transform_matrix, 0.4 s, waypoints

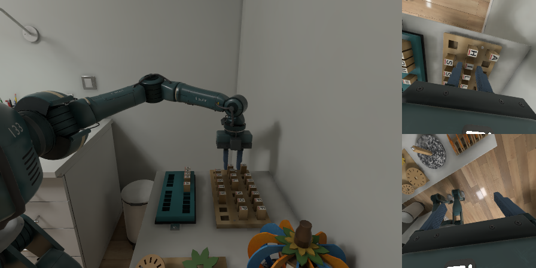R 373 -361 290, 0 0 -100, 0 -100 0, 110. L 517 430 48, 0 -1 -100, 97 25 0, 32. Base. Camera 564 -266 432, -20 91 -36, 97 22 1
right matrix: 1.000 0.000 0.000 0.373 0.000 -1.000 0.000 -0.361 0.000 0.000 -1.000 0.290; gripper: 0.110
left matrix: -0.249 0.968 0.005 0.517 0.968 0.249 -0.011 0.430 -0.011 0.002 -1.000 0.048; gripper: 0.032
base: 0.000 0.000 0.000

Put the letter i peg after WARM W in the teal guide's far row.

left matrix: -0.249 0.968 0.003 0.517 0.968 0.249 -0.002 0.430 -0.003 0.002 -1.000 0.031; gripper: 0.029
